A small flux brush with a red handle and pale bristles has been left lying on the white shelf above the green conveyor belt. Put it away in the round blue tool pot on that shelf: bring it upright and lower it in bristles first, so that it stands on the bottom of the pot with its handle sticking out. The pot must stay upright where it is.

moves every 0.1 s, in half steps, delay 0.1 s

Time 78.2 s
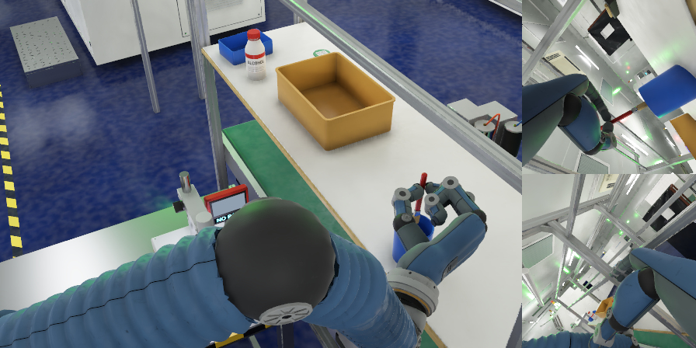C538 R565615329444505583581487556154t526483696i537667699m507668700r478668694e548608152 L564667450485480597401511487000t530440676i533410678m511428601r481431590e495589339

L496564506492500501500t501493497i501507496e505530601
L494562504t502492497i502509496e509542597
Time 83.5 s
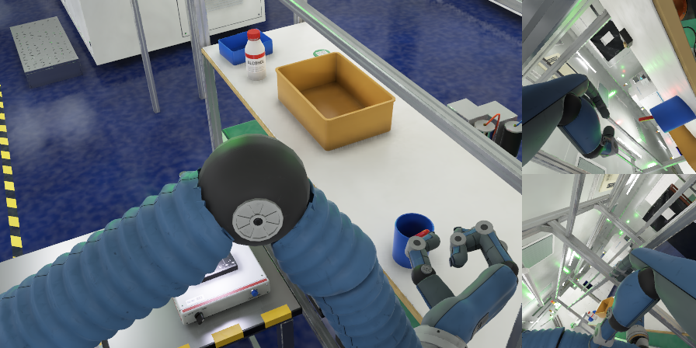C538 R565615329444505582581487556154t526483696i537667699m507668700r478668694e549608152 L568669423485486598401509486009t529450676i532399678m511430619r482436606e491584356

L496498502
done
